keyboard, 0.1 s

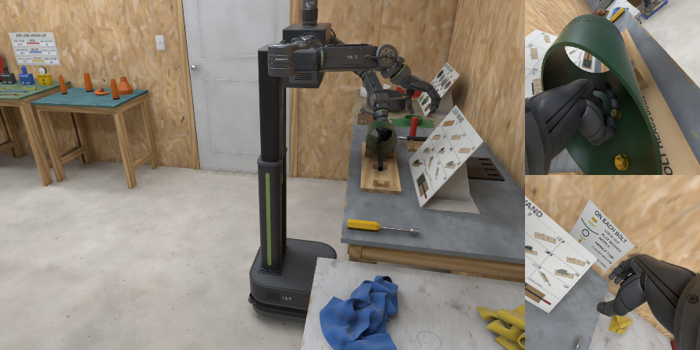R 480 344 1153, 20 98 -5, 95 -21 -23, 45, tips 12 11 105, 18 67 105, 3 68 105, -11 68 102, -23 70 92. L 524 652 1664, 0 100 0, -7 0 100, 1, tips 6 -29 90, 23 -48 92, 6 -37 59, -8 -34 53, -18 -34 47. Base. Camera 1595, -1 43 90, 100 3 0

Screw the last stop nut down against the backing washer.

R> x1 L> z5 thumb 3 1 0 index -3 -2 0
